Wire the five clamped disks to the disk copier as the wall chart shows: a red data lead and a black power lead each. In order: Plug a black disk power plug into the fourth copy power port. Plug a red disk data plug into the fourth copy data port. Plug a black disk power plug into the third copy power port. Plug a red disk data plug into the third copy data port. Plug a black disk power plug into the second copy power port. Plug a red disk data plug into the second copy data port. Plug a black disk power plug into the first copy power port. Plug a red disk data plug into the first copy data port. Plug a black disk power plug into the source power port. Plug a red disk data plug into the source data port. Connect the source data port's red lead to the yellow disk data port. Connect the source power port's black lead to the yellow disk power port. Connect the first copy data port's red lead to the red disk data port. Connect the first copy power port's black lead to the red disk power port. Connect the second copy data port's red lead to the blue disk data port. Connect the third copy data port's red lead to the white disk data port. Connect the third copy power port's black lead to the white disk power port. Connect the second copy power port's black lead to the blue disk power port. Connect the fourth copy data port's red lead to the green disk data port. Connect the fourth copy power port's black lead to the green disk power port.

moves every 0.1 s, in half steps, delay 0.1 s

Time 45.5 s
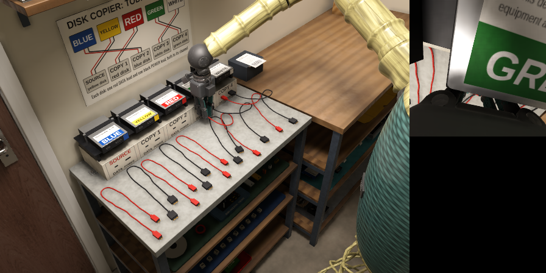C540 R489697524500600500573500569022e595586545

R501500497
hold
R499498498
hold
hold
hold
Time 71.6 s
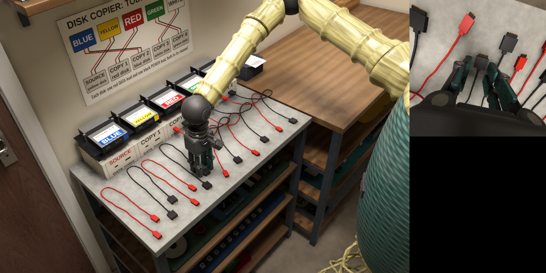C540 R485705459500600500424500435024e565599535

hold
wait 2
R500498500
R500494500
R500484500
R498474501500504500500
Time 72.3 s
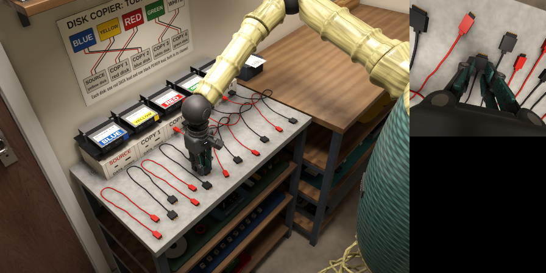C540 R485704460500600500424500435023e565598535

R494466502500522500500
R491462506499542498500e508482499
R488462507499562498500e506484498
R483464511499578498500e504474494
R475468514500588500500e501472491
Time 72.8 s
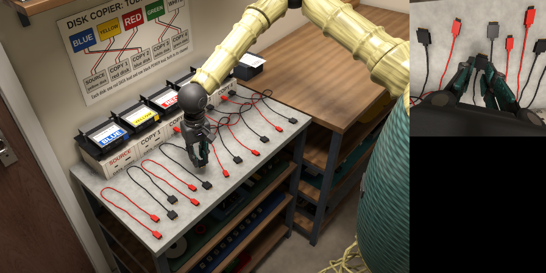C540 R482694462500600500403500476023e567592534

R472474517500592500500e498476490
R471482520500596500500e494480490
R467486524500598500500e490480487
R466492522500600500500e488484485
R468496521500602500500e488484485
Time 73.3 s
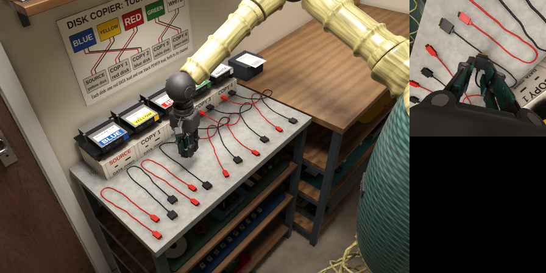C540 R474689467500600500423500564023e565586531

R467500526500602500500e487482484
R467504526498600501500e484484483
R467506524500598500500e484486483
R469508525500598500500e482488481
R469512525500592500500e482490481
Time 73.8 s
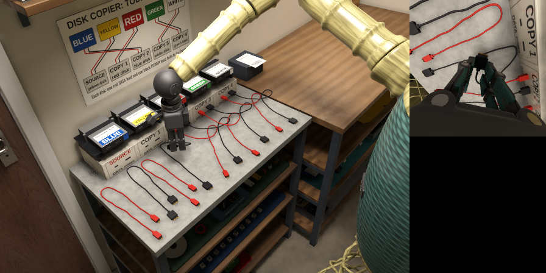C540 R464690475500600500509500600023e561582526

R471514524500588500500e480492482
R473516524500582500500e480494482
R473516524500570500500e483496485
R477514522501544502500
R481514518501518502500
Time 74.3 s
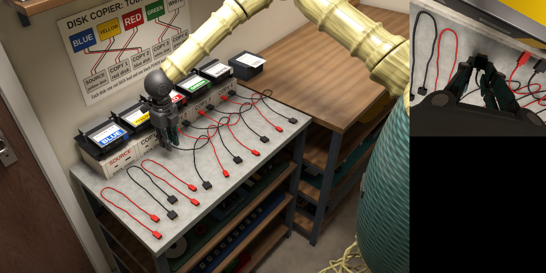C540 R457694481500600500570500571023e555582521

R488512513
R490508508
R493504505500500500500
R497502503
hold
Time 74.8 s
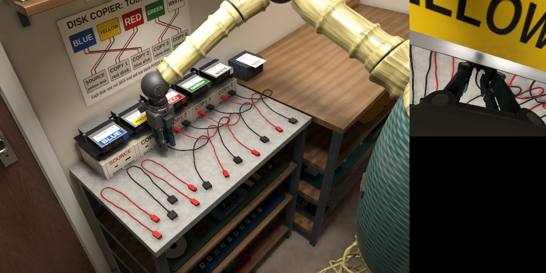C540 R454697484500600500572500570023e554583521

R498500501
hold
hold
hold
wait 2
R498500501502504499500
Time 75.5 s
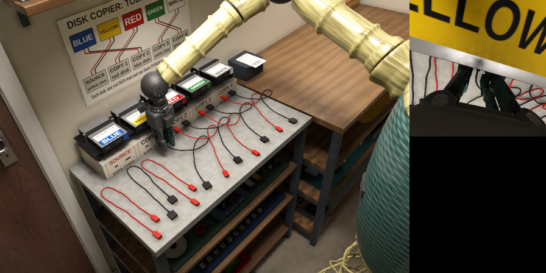C540 R454697484500600500572500570023e554584521

R495502504503506497500
R493502505
R492500507
R493500509
R492500507
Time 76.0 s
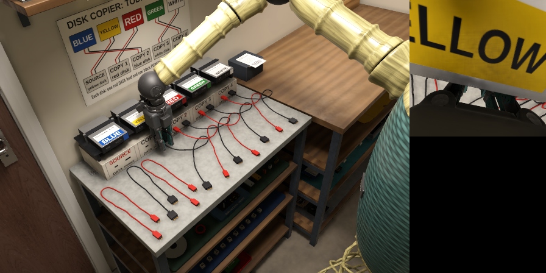C540 R452697486501600501573498568023e552584520

R489500511e496510501
R486500514e497512503
R488502513
hold
R497502503
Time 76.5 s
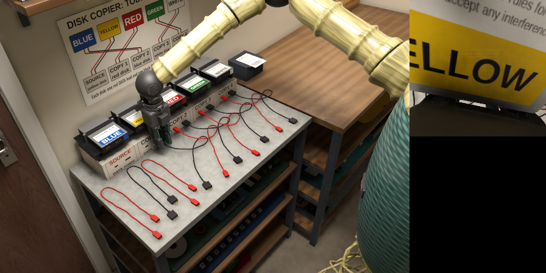C540 R451697487502600501573498568023e552586520

R501502497
hold
R503500497500502500500
hold
hold
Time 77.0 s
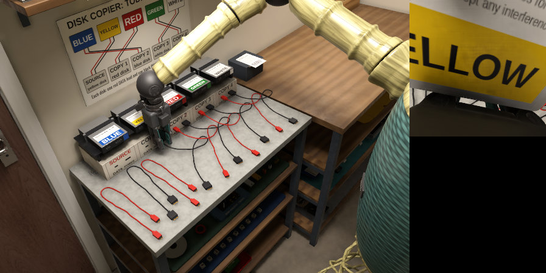C540 R451697487501600501574498568023e552585520

R502500499499500498510
hold
hold
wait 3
R501496497
R501492497
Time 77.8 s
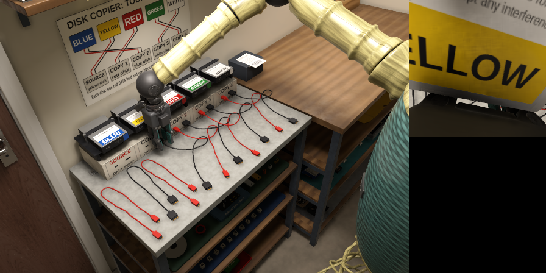C540 R451697487502600501574498568033e552585520

R503482497
R508472493501500502497
R513466484
R518464476500494500500e516480502
R523470467499464498500e516490509
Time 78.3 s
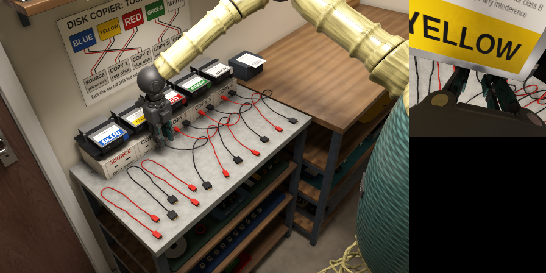C540 R454691484501600501573498568030e555580520

R525476464500434500500e518496512
R525482460500418500500e513502512
R526488457500412500500e512510515
R525492455500406500500e510512513
R525496455500402500500e507514512
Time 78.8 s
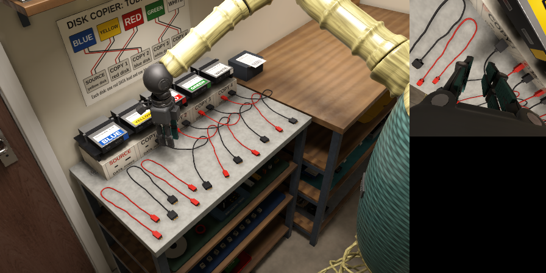C540 R461685473500600502512498599030e559581524

R523498456500400500500e505518513
R523500454500398500500e502518510
R523504454500394500500e498518507
R523504454500394500500e496522506
R521506455500396500500e493524505
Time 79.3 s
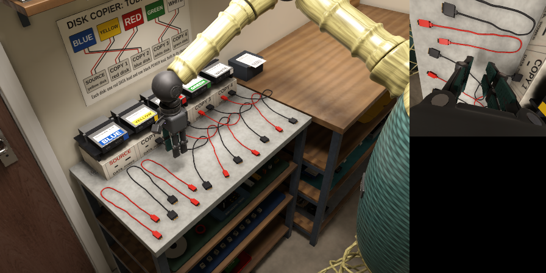C540 R467686461499600501423499564030e559585526

R520510453500396500500e491524504
R519514456500400500500e487522499
R519516456502404499500e484522498
R517520457502408499500e484524498
R516522459500416500500e483522494
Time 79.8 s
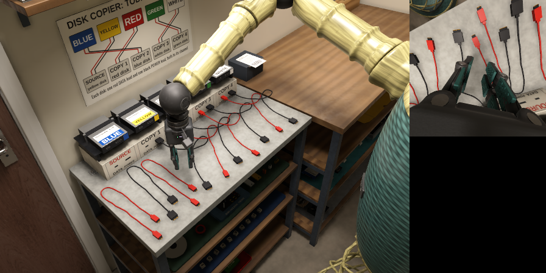C540 R473689449499600501404499473030e555592526

R512526470500430500500e486522497
R508524477500446500500e488518498
R507522484500468500500
R502518493500488500500
R501512497500496500500
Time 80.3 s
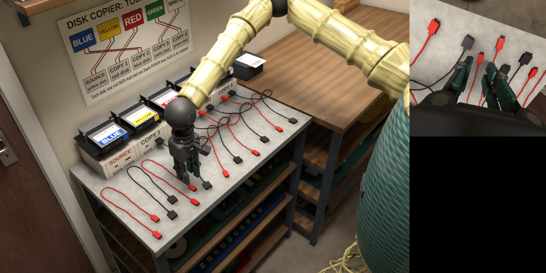C540 R475696442500600500429500430030e552596524

R501506497
R499502498
R500502500
hold
hold
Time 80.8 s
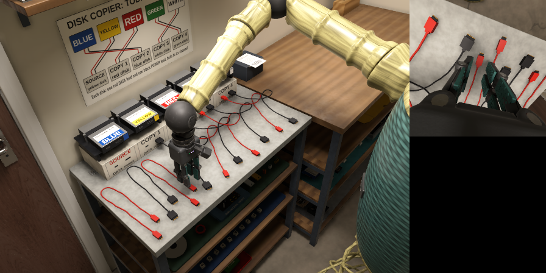C540 R475697442500600500430500429030e552596524

hold
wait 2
R494512502500500500496
R491524504500498500500
R493528503e494520502
R498526501
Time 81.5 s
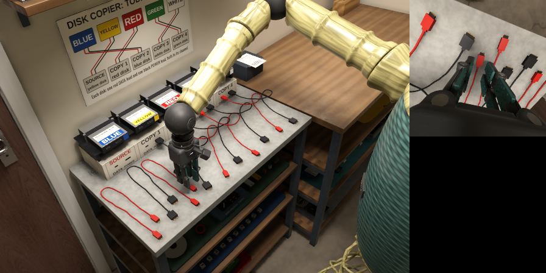C540 R474701443500600500430500428026e550599524

R500518500
R500512500
R500508500
hold
hold
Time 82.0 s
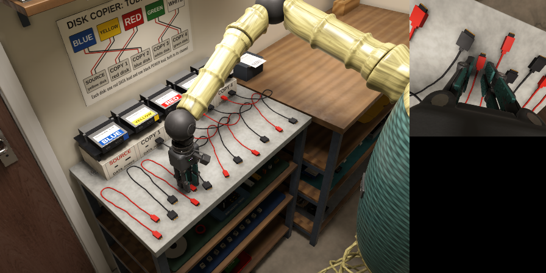C540 R474705443500600500430500428026e550600524

R501500497500500500474
hold
R500500500
hold
hold
